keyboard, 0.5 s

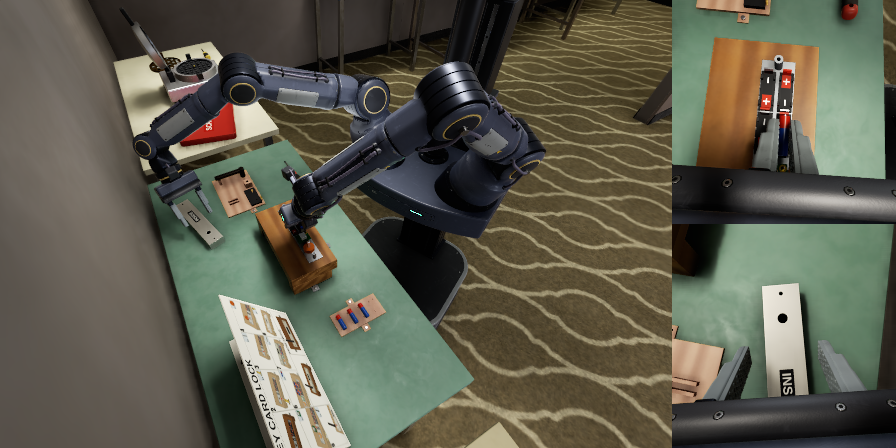R -416 724 654, 36 85 -38, -72 0 -70, 66. L -109 678 597, -25 86 45, 87 0 48, 9. Base. Camera 783, -1 76 65, 100 1 0

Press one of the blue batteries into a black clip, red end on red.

L> f17 x9
